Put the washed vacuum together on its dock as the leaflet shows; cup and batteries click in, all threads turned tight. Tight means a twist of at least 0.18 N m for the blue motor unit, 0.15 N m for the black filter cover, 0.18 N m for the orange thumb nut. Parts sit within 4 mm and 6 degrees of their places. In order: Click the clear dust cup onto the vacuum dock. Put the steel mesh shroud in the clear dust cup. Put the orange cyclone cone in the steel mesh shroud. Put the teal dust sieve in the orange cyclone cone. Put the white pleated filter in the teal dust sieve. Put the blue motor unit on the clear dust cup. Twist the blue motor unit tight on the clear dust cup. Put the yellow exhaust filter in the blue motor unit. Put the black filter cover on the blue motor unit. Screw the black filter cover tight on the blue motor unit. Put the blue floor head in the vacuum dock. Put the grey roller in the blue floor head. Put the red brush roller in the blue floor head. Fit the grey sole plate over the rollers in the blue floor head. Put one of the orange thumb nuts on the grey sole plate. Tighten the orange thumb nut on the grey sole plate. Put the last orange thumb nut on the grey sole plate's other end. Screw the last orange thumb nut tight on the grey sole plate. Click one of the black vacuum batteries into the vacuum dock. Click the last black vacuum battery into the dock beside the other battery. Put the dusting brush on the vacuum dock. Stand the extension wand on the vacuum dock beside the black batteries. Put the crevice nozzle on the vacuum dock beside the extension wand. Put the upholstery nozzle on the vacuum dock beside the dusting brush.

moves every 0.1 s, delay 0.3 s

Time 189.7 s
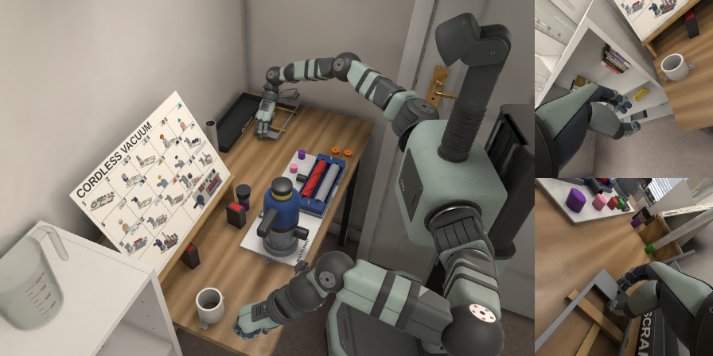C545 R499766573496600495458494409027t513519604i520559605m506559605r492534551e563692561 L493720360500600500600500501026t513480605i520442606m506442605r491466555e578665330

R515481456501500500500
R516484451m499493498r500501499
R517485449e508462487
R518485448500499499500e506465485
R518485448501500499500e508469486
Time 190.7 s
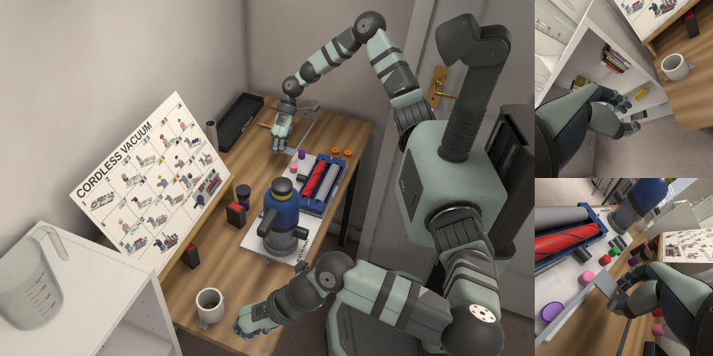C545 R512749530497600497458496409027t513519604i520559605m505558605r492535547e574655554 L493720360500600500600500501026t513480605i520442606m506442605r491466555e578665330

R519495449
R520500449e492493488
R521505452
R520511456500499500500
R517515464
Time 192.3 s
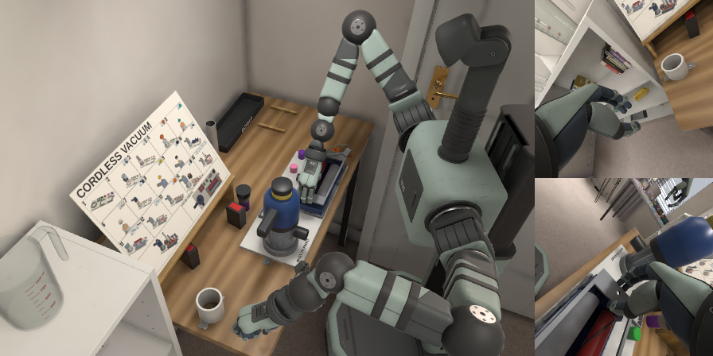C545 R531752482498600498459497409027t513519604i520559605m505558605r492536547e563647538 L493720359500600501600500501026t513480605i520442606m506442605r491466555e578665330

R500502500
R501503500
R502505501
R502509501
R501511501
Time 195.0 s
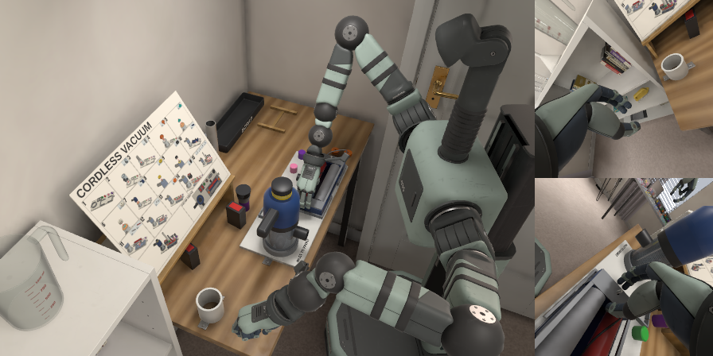C545 R530758482499600499459499409038t513513605i520564605m505565605r492535548e558651538 L493720359500600501600500501026t513480605i520442606m506442605r491466555e578665330

R501497501t500499500i500501500m500501500r500500503
R500491501
R501487501
R501486501
R501489501
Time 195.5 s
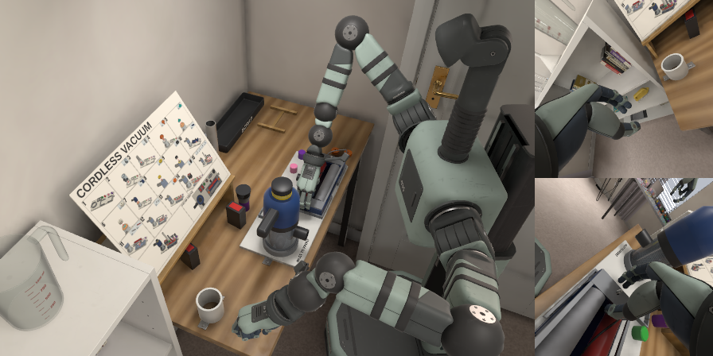C545 R530757482499600499459499409042t513512605i520566605m505567606r492534555e558650538 L493720359500600501600500501026t513480605i520442606m506442605r491466555e578665330

hold
hold
hold
R500497500 L501497500
R501492500e499493500 L501492500e499492500
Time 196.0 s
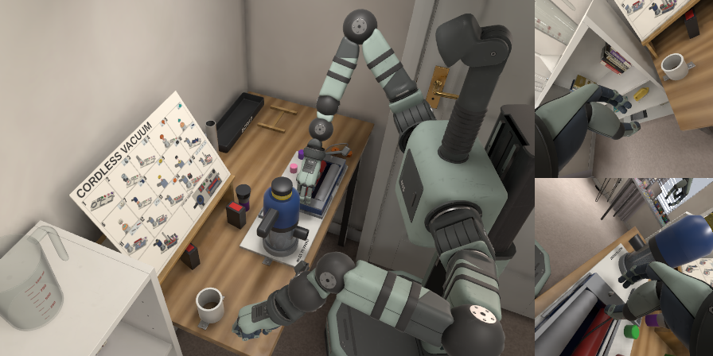C545 R530752482499600499459499409043t512511605i520567605m505567606r492534555e563646537 L493720359500600501600500501026t513480605i520442606m506442605r491466555e578665330

R501485500e498486501 L501484501e499484500
R501478500e500480500 L502477501e499479501
R501475501e503477499 L502475501e499478501
R501476501e502477499 L501475500e499478501
R501479500e499480500 L501478500e499479501
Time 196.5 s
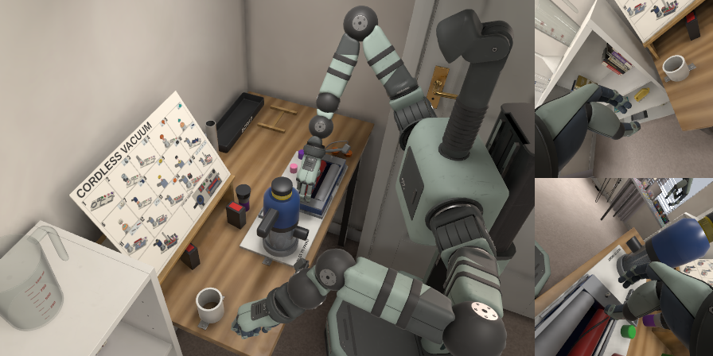C545 R530749482499600499459499409043t512511605i520567605m505567606r492534555e563643538 L492718359500600501600500501026t513480605i520442606m506442605r491466555e578662330

R501480500e499481500 L501480500e499479501
R501479501e499480500 L501480500e499480501
R501479501e499480500 L501479501e498479501
R501479500e498480500 L501479501e498479501
R501483500e495483500 L501482501e498481500
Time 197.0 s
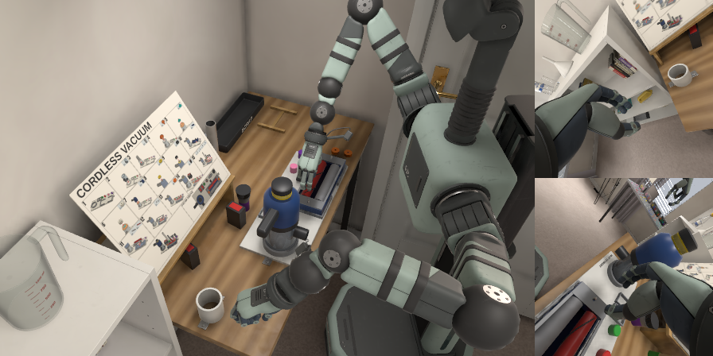C545 R530736482499600499459499409043t512511605i520567605m505567606r492534555e564631537 L493704359500600501600500501026t513480605i520442606m506442605r491466555e578650330

R501490501e493489500 L501489500e498486499
hold
hold
R501499500
hold
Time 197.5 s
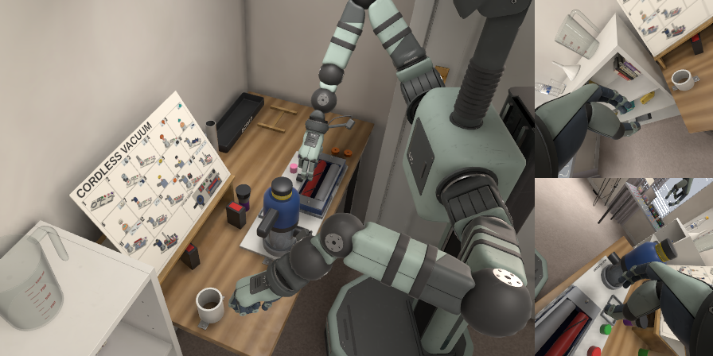C545 R530727482499600499459499409043t512511605i520567605m505567606r492534555e563621538 L493695359500600501600500501026t513480605i520442606m506442605r491466555e578640330

hold
R503500510500499500500t500501500m500499500
R505502520500498500500
R509506531500496500500i500499500
R513509539500494500500
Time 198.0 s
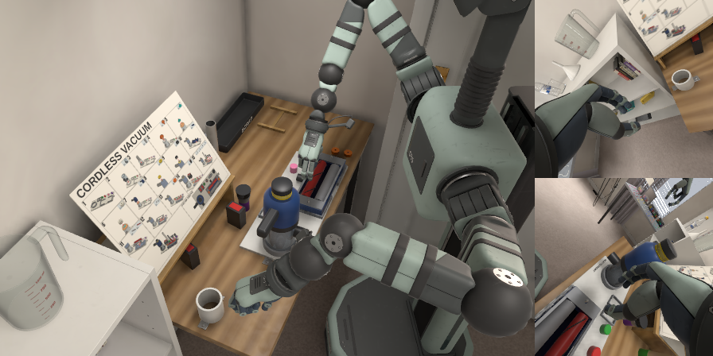C545 R530726482499600499459499409043t512511605i520567605m505567606r492534555e563621538 L493695359500600501600500501026t513480605i520442606m506442605r491466555e578640330

R517510544500492500500
R521511545500491500500
R526511543500490500500
R529511541500489500500e506497500
R532512539500489500500e492494491
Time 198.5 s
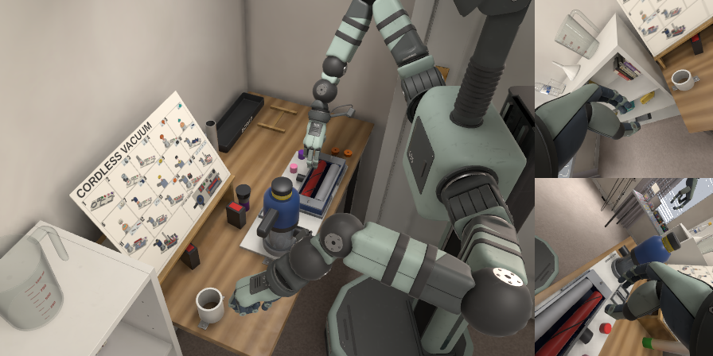C545 R535730500499600499467499406042t513512605i520566605m505566606r492534555e572624548 L493695359500600501600500501026t513480605i520442606m506442605r491466555e578640330

R534513538501489500500e491499495
R534516536501489500500
R532521535500490500500
R530526535500490500500
R527529534501491500500
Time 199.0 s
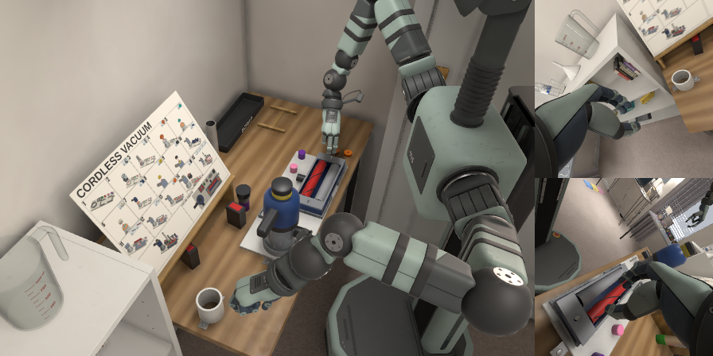C545 R551737522499600499487499401042t513512605i520566605m505566606r492534555e575624550 L492695359500600501600500501026t513480605i520442606m506442605r491466555e577640330

R522531530501492500500
R517531525500493500500
R512527517500496500500
R508521510501498500500
R504512505
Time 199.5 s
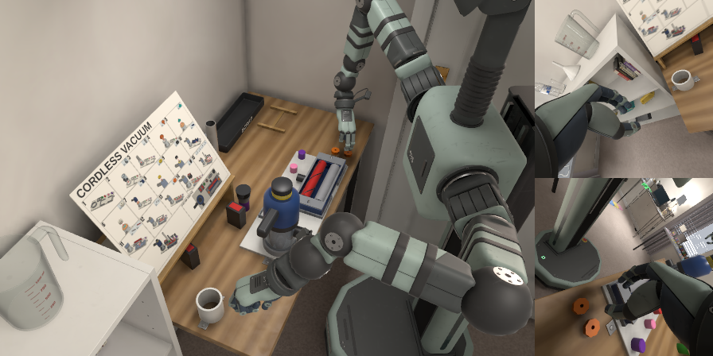C545 R566752541499600499505499400042t513512605i520566605m505566606r492534555e572636557 L493695360500600500600500501026t513480605i520442606m506442605r491466555e578640330

hold
hold
hold
hold
hold
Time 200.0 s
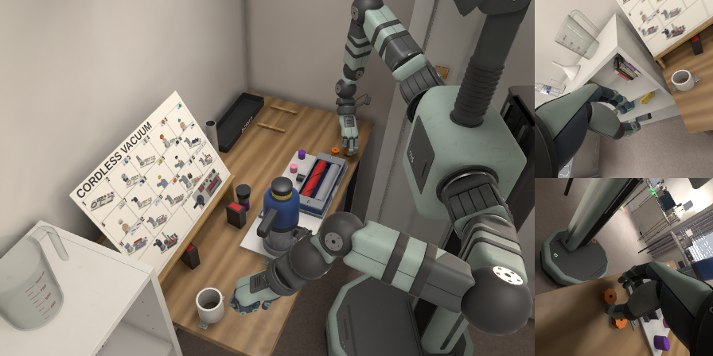C545 R570761546499600500509500400042t513512605i520566605m505566606r492534555e571645561 L493695360500600500600500501026t513480605i520442606m506442605r491466555e578640330

R501499499
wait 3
R501506500t500501500m500499500
R500512500t500506499i500497500m500497499r500500499
R500515501t500501500i500499500m500498500r500499500
R501513501501500500500t500503500i500498500m500498500
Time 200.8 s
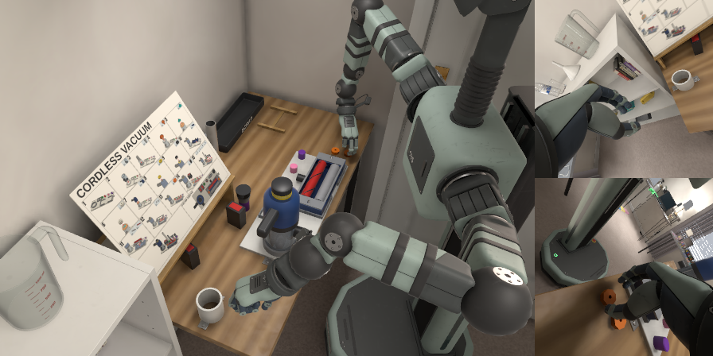C545 R570761546499600500509500400042t513512605i520566605m505566606r492534555e571645561 L493695359500600500600500501026t513480605i520442606m506442605r491466555e577640330

R501508500t500499500i499500500m500501500r500500501
Ri499500500m500501500
Rt500499500i500500501
Rt500501500i501499500m500498500
Rt500505500i501495500m500495500
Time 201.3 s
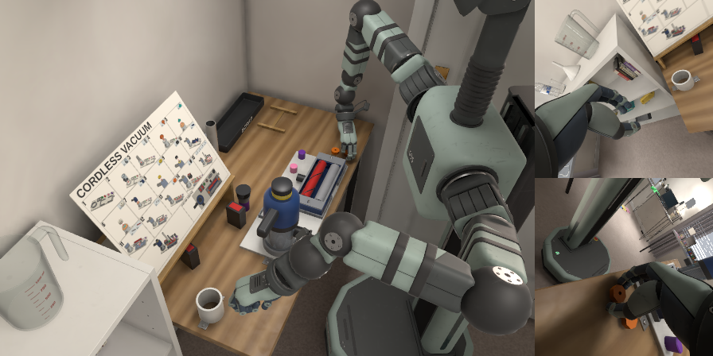C545 R570768547499600500509501400037t513515604i520564605m505564605r492533555e571651563 L493695360500600500600500501026t513480605i520442606m506442605r491466555e577640330

Ri500494500
Rt500504500i500495500m500495500
Rt500504500i500494500m500495500
Ri500494500m500495500
Rt500504500i500494500m500495500
Rt500499500i500494500m500495500
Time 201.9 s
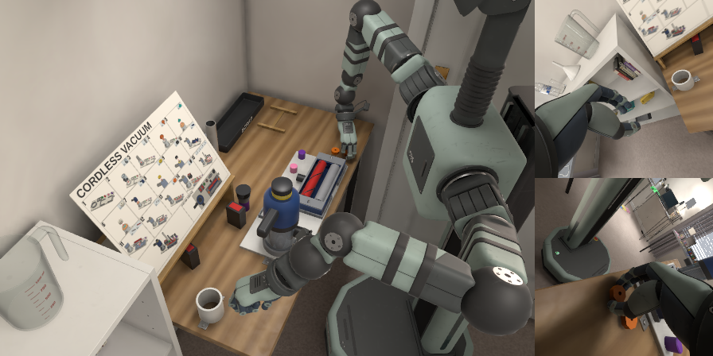C545 R570768546499600501509501400028t513519604i520559606m505559605r492534556e571651563 L493695360500600500600500501026t513480605i520442606m506442605r491466555e577640330

Rt500502499i500498499m500499499
Rt501508498i499497498m500498498r500500498
Rt501515497i499496498m500497498
Ri499495499m500496499r500500497
Rm500495498
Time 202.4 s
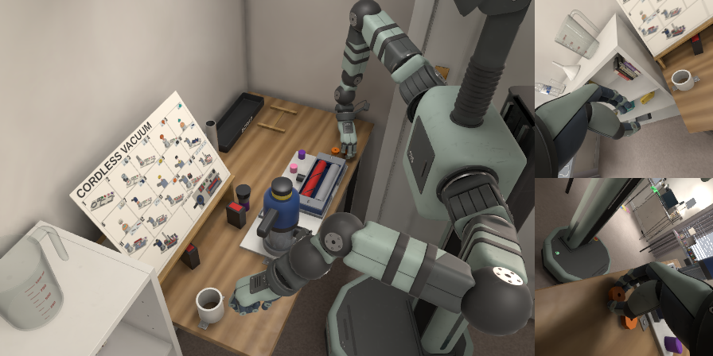C545 R570768546499600501509501400022t512519604i520553606m505555605r492534556e571651563 L493695359500600500600500501026t513480605i520442606m506442605r491466555e577640330

Ri499493498m500494498r500500498
Rr500500498
Rr500500498
hold
R500498500t501512497r500500498
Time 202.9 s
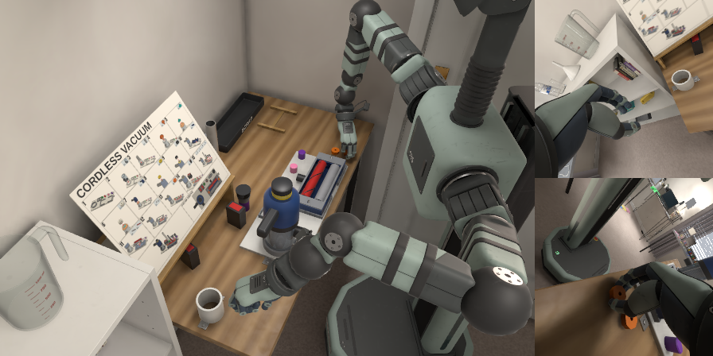C545 R570768546499600501509501400020t513522604i520554605m505555605r492534552e571651563 L493695360500600500600500501026t513480605i520442606m506442605r491466555e577640330

R499490499
R498481497e500482494
R492473491r500501498e499475490
R485468486500499500500e496471485
R478469480e495472483
R474473476
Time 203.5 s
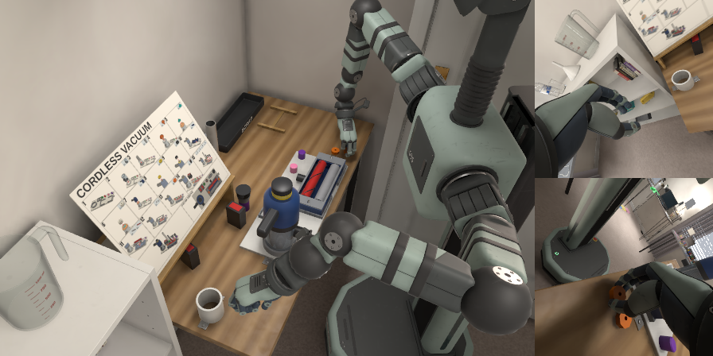C545 R569764546499600501509501400020t513522604i520553605m505555605r492534549e571647562 L493695360500600500600500501026t513480605i520442606m506442605r491466555e577640330

R475481476r500501499
R479491479
R486502486
R493509492
R498508496
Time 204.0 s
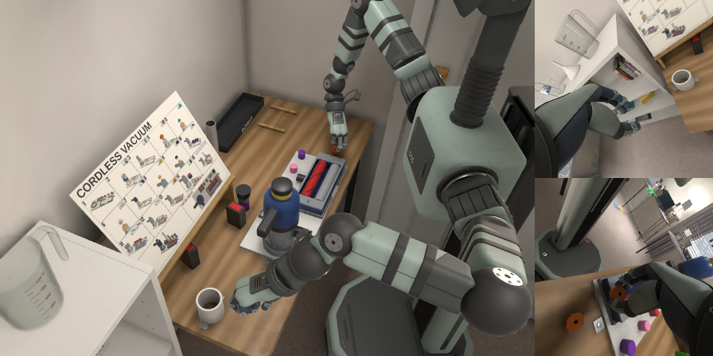C545 R557749535499600501510501401020t513522604i520553605m505555605r492535548e569633554 L492695359500600501600500501026t513480605i520442606m506442605r491466555e577640330

hold
hold
R501499500
hold
R501500499501500501500
